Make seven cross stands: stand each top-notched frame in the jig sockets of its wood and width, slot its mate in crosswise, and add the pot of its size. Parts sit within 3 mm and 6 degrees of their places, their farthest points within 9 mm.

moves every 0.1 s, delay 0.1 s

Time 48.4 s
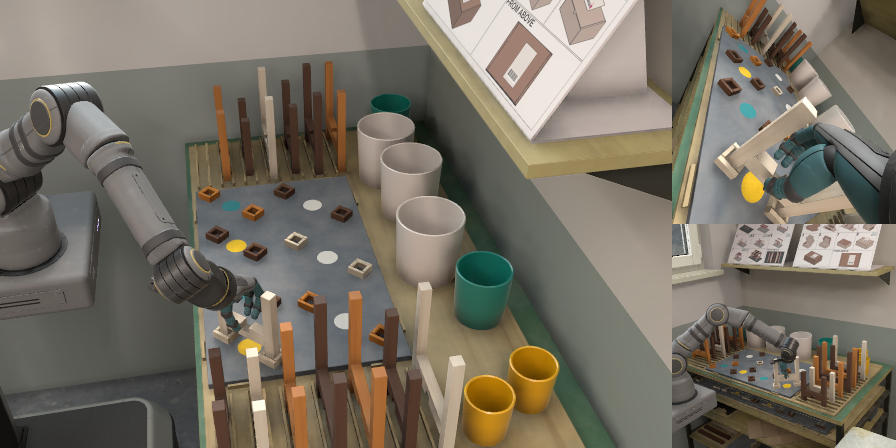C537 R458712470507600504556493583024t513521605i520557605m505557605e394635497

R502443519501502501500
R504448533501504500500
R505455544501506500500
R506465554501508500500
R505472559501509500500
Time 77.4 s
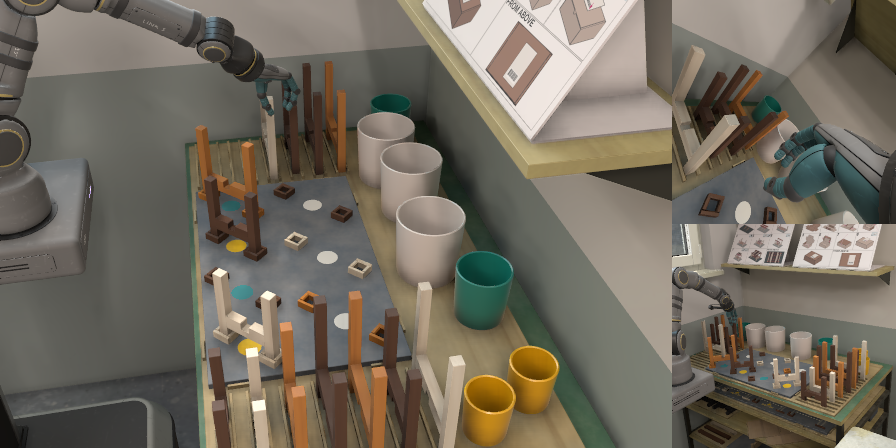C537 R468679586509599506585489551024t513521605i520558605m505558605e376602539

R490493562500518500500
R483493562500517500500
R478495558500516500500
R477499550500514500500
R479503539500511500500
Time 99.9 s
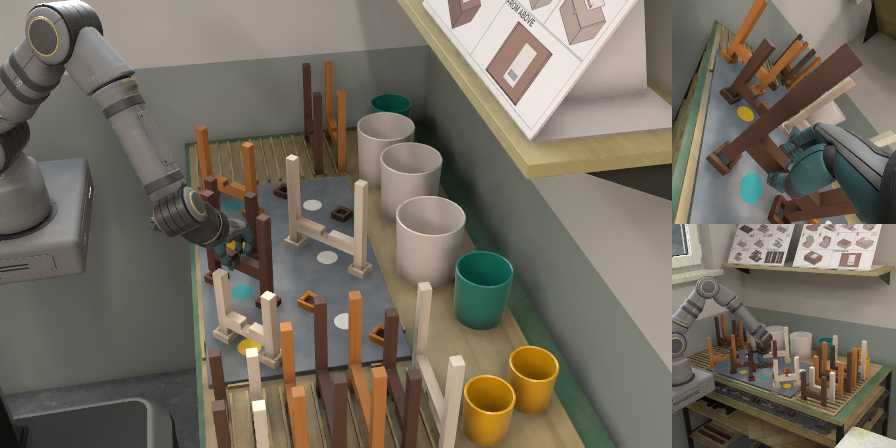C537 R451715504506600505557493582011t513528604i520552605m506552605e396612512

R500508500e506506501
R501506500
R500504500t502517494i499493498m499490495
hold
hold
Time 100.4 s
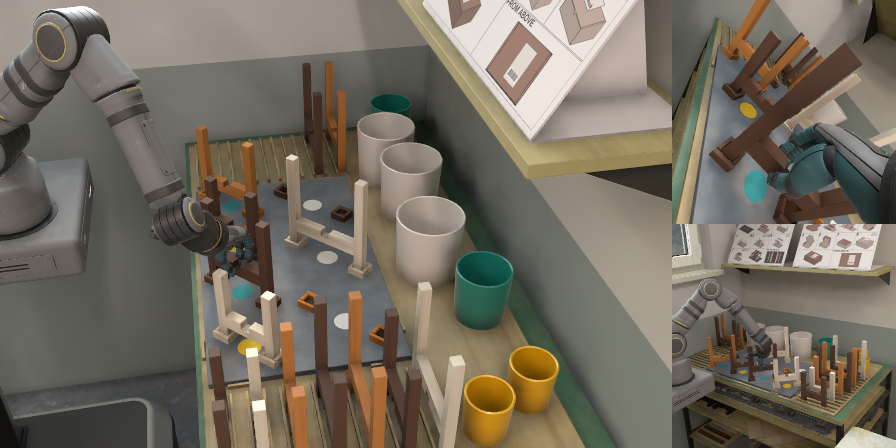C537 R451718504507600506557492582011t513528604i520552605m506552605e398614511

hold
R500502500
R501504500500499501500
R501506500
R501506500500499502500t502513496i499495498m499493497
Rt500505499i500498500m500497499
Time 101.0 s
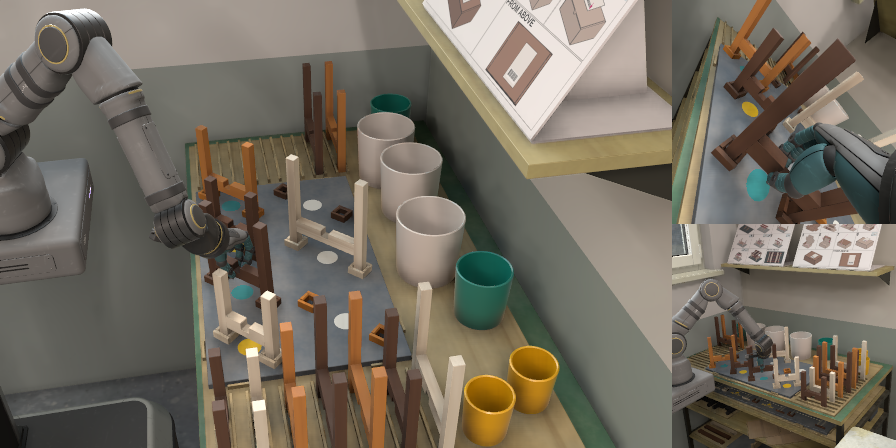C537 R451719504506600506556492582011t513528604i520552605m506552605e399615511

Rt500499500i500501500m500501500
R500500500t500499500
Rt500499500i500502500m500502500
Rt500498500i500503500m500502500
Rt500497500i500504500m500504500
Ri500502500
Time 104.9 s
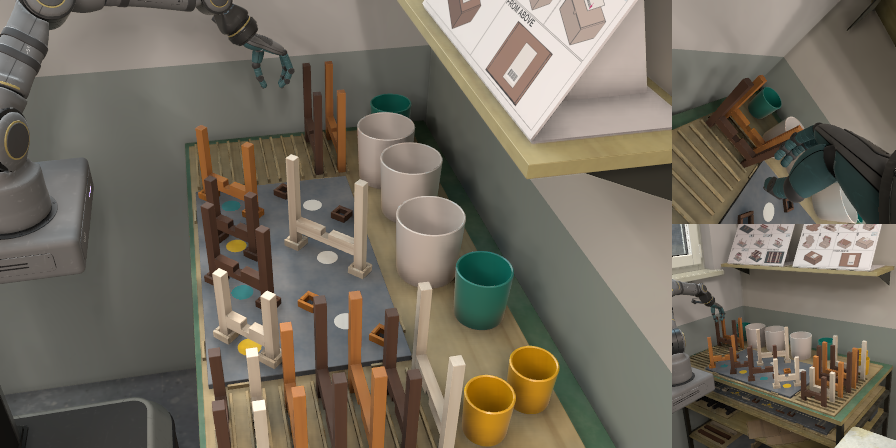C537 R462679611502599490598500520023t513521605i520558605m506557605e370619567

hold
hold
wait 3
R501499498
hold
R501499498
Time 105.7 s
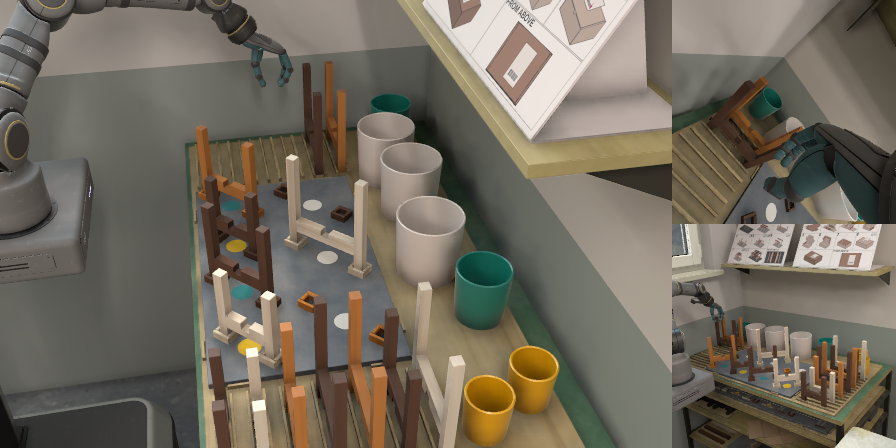C537 R462679612502600490598500519023t513521605i520558605m506557605e370620568

hold
hold
B504501500
B516504500
R502500499 B532508500
B545511499
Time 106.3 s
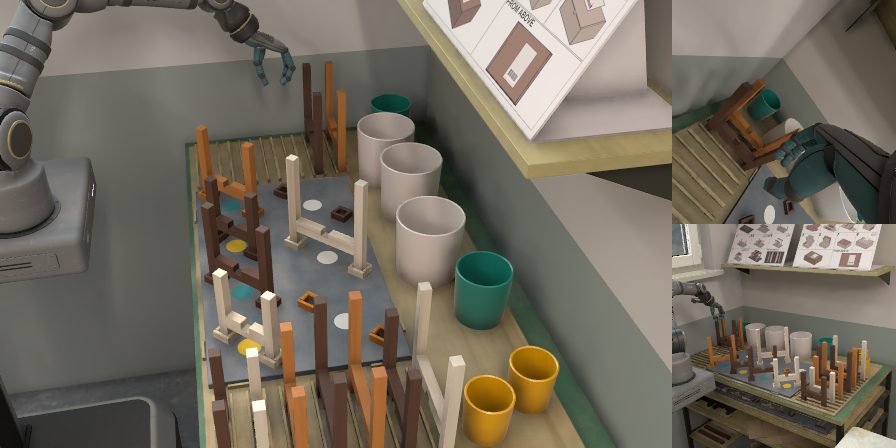C537 R464678613502600491598499519023t513521605i520558605m506557605e372620569

B549512499
B543511499
B530508500
hold
hold
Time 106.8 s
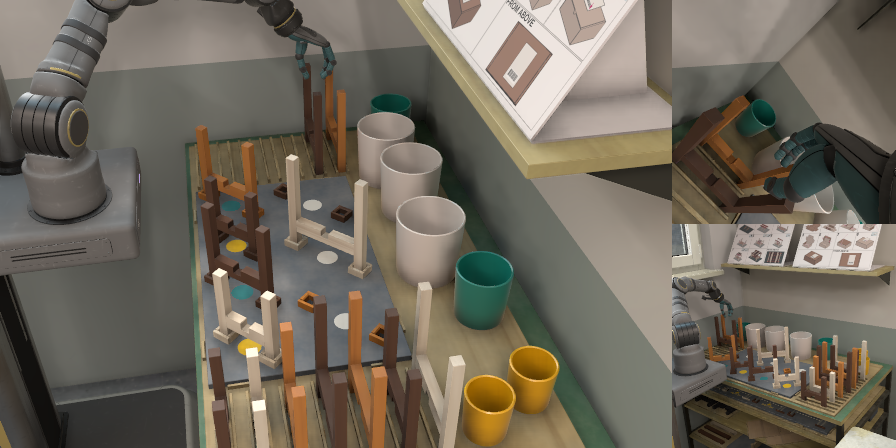C537 R485680622502599490598500518023t513521605i520558605m506557605e391620578

hold
hold
hold
hold
hold
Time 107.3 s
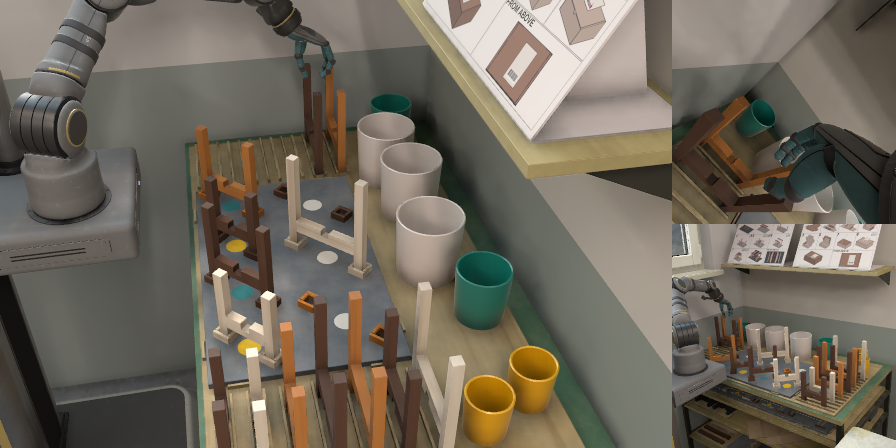C537 R484679622502600490598500518023t513521605i520558605m506557605e392620578

R500506499
R500514499
R500530499
R500542500
R500555499
R500560499
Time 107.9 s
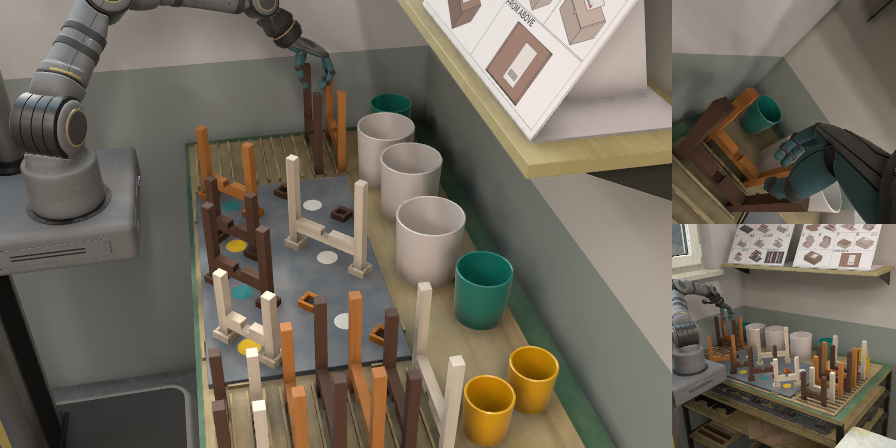C537 R484688622502599490598500518023t513521605i520558605m506558605e392622580

R500559499
R499553499
R499543500
R500534499
R500524499
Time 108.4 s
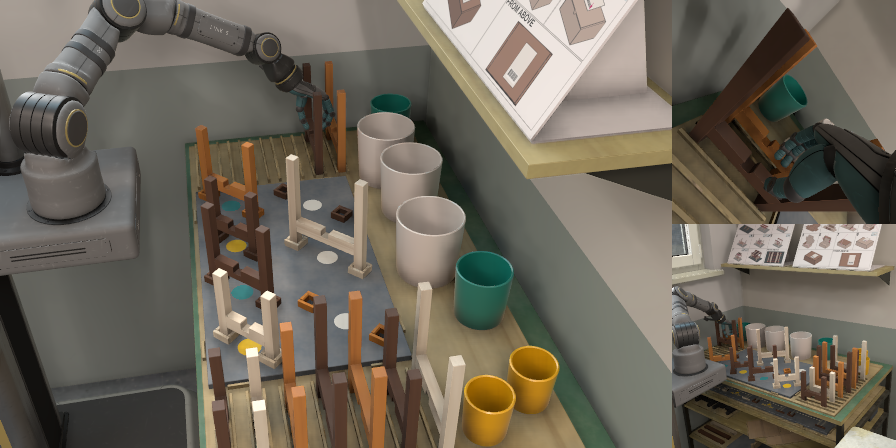C537 R484714622502599490598500518023t513521605i520558605m506558605e395634586

R500517499
hold
R500503500
hold
Rt500503500i500498500m500497500
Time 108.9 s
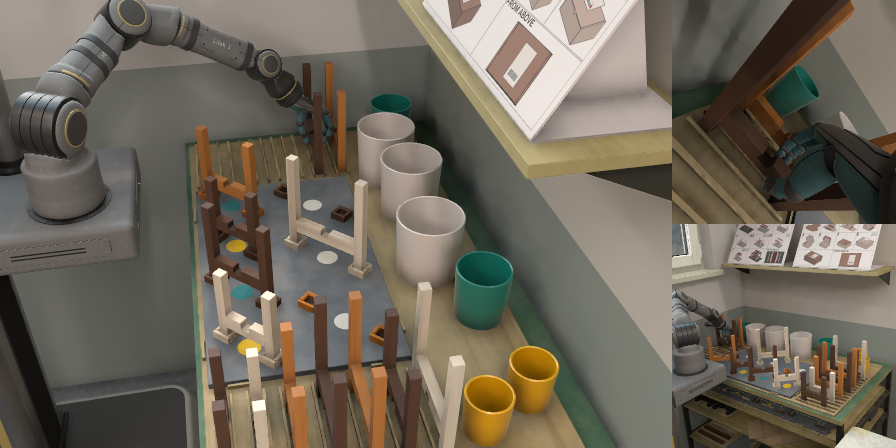C537 R484720622502600490598500518023t513521605i520558605m506558605e396637586

Rt500505500i500496500m500495500
Rt500505500i500496500
Rt500505500i500496500m500495500
Rt500505500i500496500m500495500
Rt500499500i500495500m499500500
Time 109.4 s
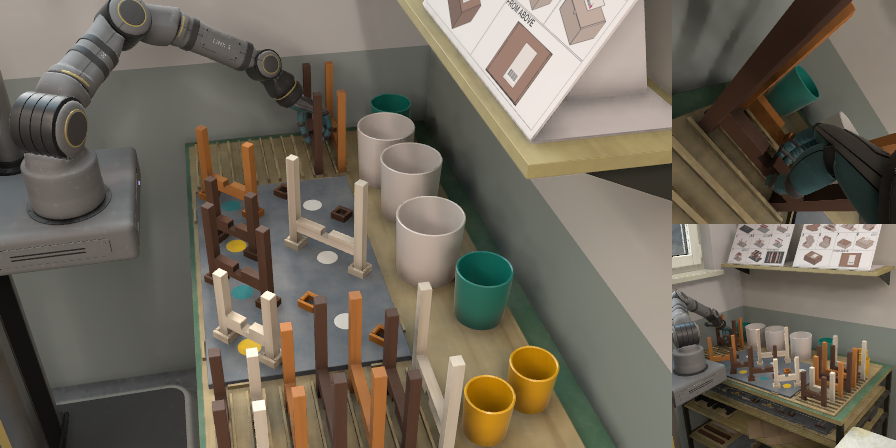C537 R483720622502600490598500518015t513526605i520553605m506553606e396637587

Rt500502499i500499500m499498499
Rt501510497i500497499m499495498
Rt501518494i499495498m500492497
Rt502521493i499492497m500490496
hold
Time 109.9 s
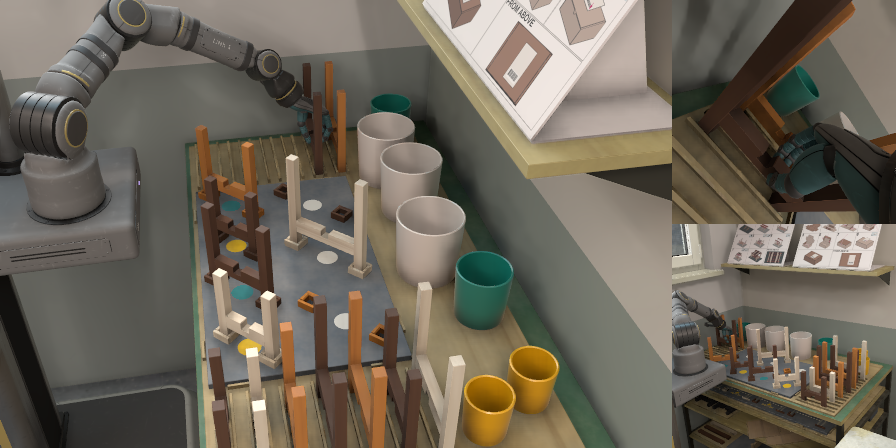C537 R483720622502600490598500518012t513527604i520552605m505552606e396637587

Ri499491497
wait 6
R500494499
R499487499
R496477499
R494468498
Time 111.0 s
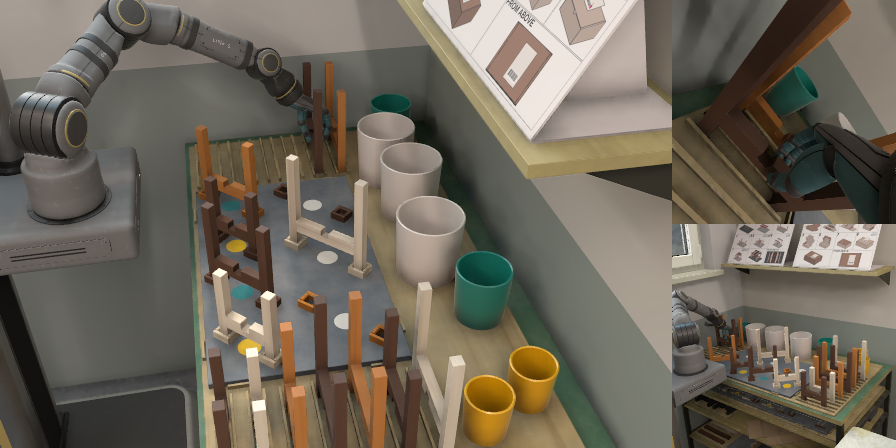C537 R483719622502599490598500518011t513528605i521552605m506552606e395636586

R495455497
R498444496500499500500
R501436491500497500500
R502436485500494501500
R503442473501489501500e498460468
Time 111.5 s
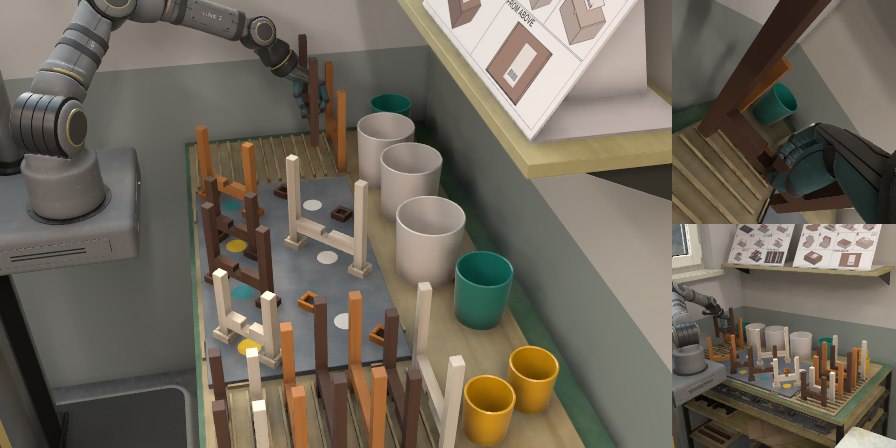C537 R482699621502600490598500520011t513528605i521552605m506552606e391624581

R505454463501484501500
R507473453501480501500
R507491448501478501500
R507508446501478501500
R507518446501477501500
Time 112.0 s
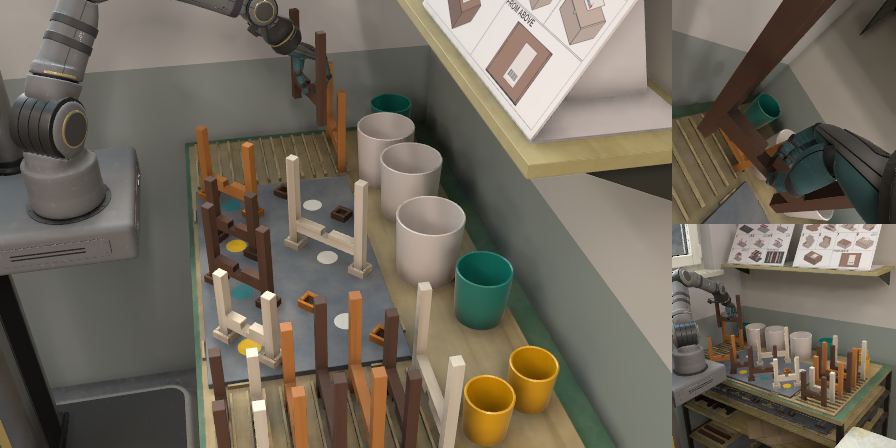C537 R484681605503600492591501543011t513528605i521552605m506552606e393607563

R507525445501477501500
R507529445501477501500
R507534446501477500500
R507539449501478500500
R506541459501482500500
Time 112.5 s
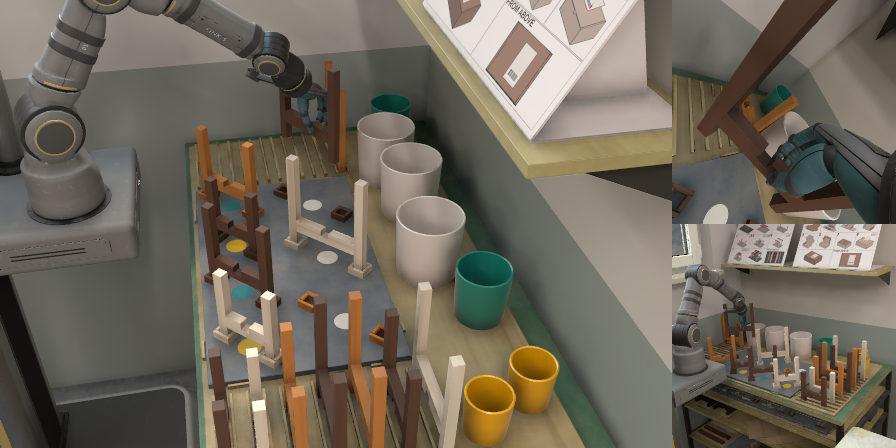C537 R486693581504600495571501571011t513528605i521552605m506552606e405603542

R505539471501488501500e528517481
R502531484501493500500e520515490
R501522493500497500500
R500512497
hold
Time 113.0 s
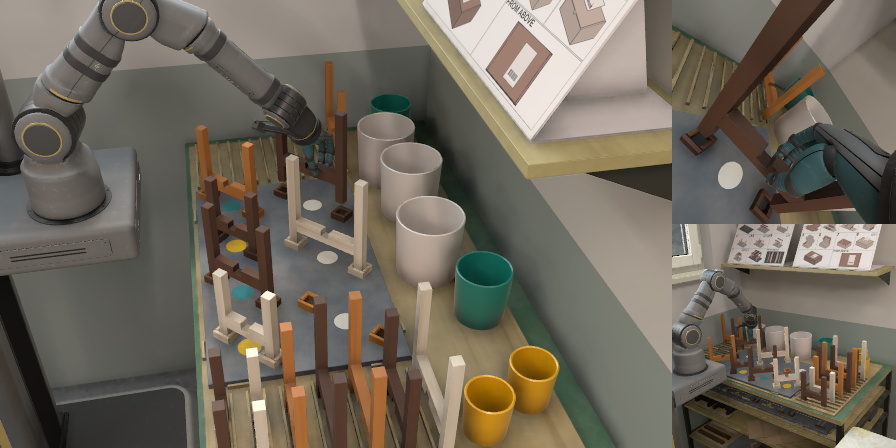C537 R488708569505600497556500583011t513528605i521552605m506552606e416610533

hold
hold
R500504499501500500500
R500508499502499500500
R500510499
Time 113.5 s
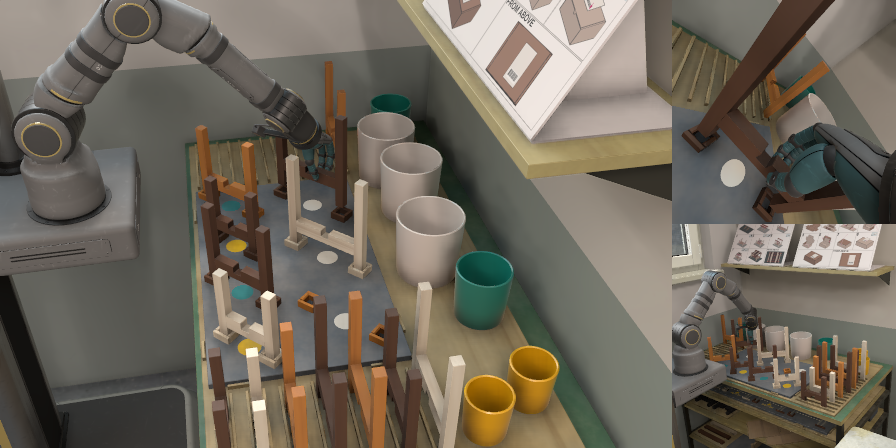C537 R488710569505600497557500582011t513528605i521552605m506552606e417610533

R501509499
R500508500
R500506499
R500504500
hold
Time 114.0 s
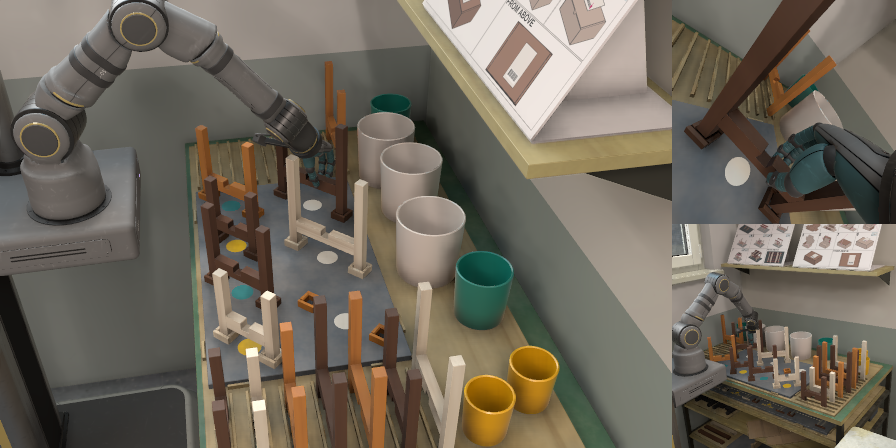C537 R488714569505600499556499583011t513528605i521552605m506552606e419613531

hold
hold
R500501499
R500504499
R500506500
R500506500t502514495i498493497m499492497
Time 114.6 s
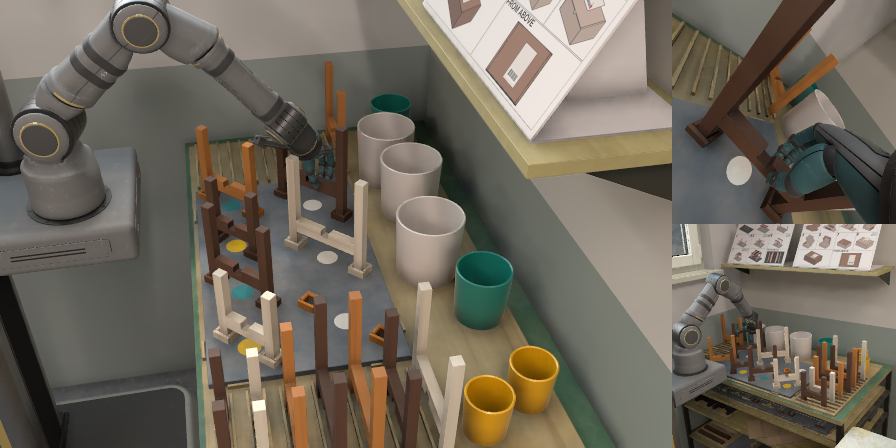C537 R488715569505600499556499583011t513528605i521552605m506552606e420613530

Rt501505499i499498499m500497499
Rt500499500i500501500m500501500
Rt500499500i501501500
Rt500499500i501502500m500502500
Rt500498500i500502500m500502500
Rt500495500i500505500m500505500
Ri499504500
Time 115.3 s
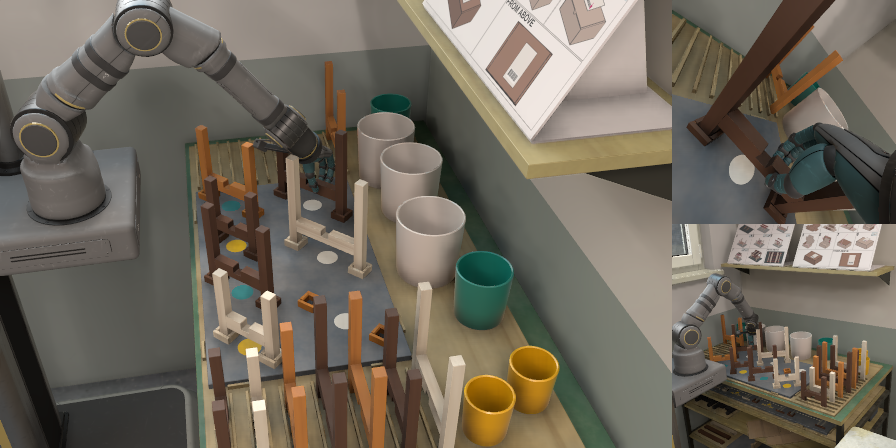C537 R488717569505600499556498583017t514525605i521554605m506554606e421614530

Rt499497499i500502500
Rm499501499
Rt499500500
hold
Ri499500500
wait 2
R500494500
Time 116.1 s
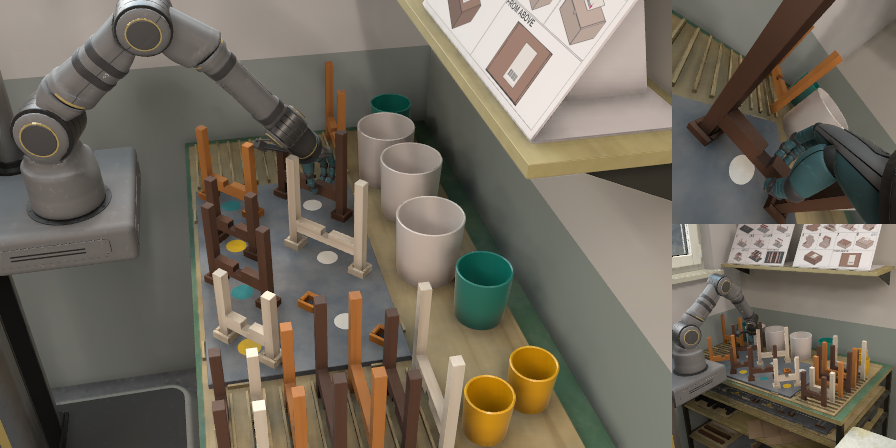C537 R488717569505600499556499583024t513521605i520558605m505558605e421614530

R501485500
R502471503500501500500
R504458507500503500500
R507449516501506500500
R510446524501509500500
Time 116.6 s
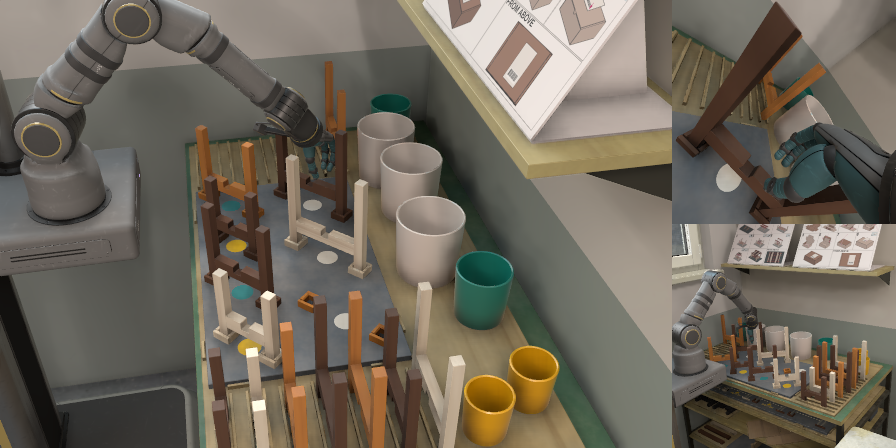C537 R488706571505600499558498582024t513521605i520558605m505558605e417610533

R513449532501512500500
R515454539501514500500
R515460546501517500500
R514466551502519500500
R512472554502521500500
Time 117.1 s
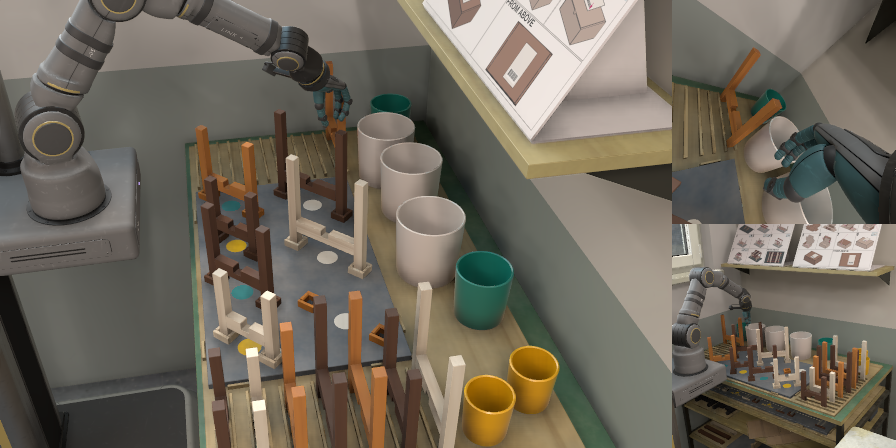C537 R495685587504600499573497568024t513521605i520558605m505558605e408606543

R509477555502521500500
R505480557502522500500
R502483557502522499500
R498487556502522499500
R495492553502521499500
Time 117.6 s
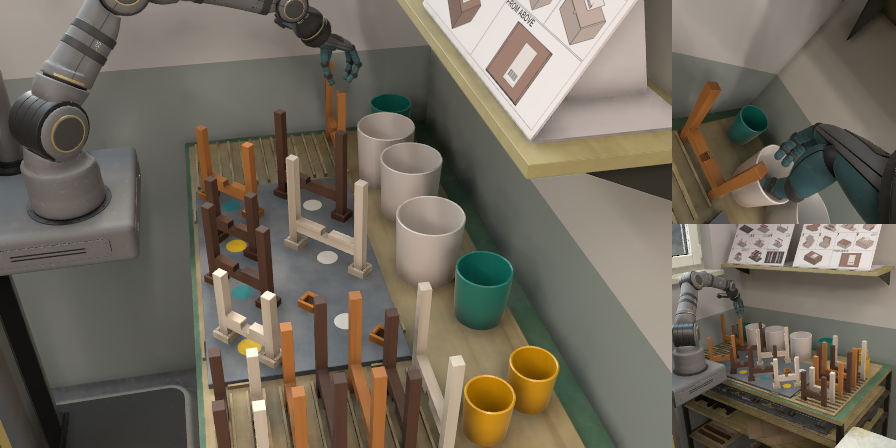C537 R498676612504600500591496541024t513521605i520558605m505558605e405613563

R492501546502518499500
R492508537502515499500
R494513523501509500500
R497512511501505500500
R500508502
